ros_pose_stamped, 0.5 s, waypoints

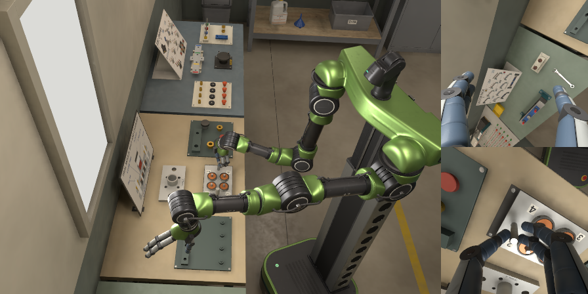R 415 -470 932, 1 -1 -100, -21 98 -1, 14, tips 0 -15 146, 12 20 147, -12 12 147. L 845 159 1351, 49 -4 -87, -87 -1 -49, 126, tips 0 75 145, 12 -74 147, -12 -74 147. Base. Camera 972 828 2561, -27 -63 -73, -93 35 4
right_pose: {position: {x: 0.4146, y: -0.4700, z: 0.9316}, orientation: {x: -0.108, y: 0.994, z: -0.004, w: 0.005}}
right_gripper: {position: 0.0140}
right_thumb: {thumb_x: 0.0000, thumb_y: -0.0152, thumb_z: 0.1457}
right_index: {index_x: 0.0115, index_y: 0.0198, index_z: 0.1466}
right_middle: {middle_x: -0.0115, middle_y: 0.0122, middle_z: 0.1469}
left_pose: {position: {x: 0.8452, y: 0.1594, z: 1.3513}, orientation: {x: -0.683, y: 0.684, z: -0.193, w: 0.167}}
left_gripper: {position: 0.1261}
left_thumb: {thumb_x: 0.0000, thumb_y: 0.0752, thumb_z: 0.1454}
left_index: {index_x: 0.0115, index_y: -0.0741, index_z: 0.1465}
left_middle: {middle_x: -0.0115, middle_y: -0.0741, middle_z: 0.1465}
base: {forward: 0.0000, left: 0.0000, turn_left: 0.000}

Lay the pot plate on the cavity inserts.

right_pose: {position: {x: 0.4146, y: -0.4700, z: 0.9320}, orientation: {x: -0.107, y: 0.994, z: -0.004, w: 0.005}}
right_gripper: {position: 0.0237}
right_thumb: {thumb_x: 0.0000, thumb_y: -0.0201, thumb_z: 0.1457}
right_index: {index_x: 0.0115, index_y: 0.0214, index_z: 0.1466}
right_middle: {middle_x: -0.0115, middle_y: 0.0196, middle_z: 0.1469}
left_pose: {position: {x: 0.8453, y: 0.1594, z: 1.3513}, orientation: {x: -0.683, y: 0.684, z: -0.193, w: 0.167}}
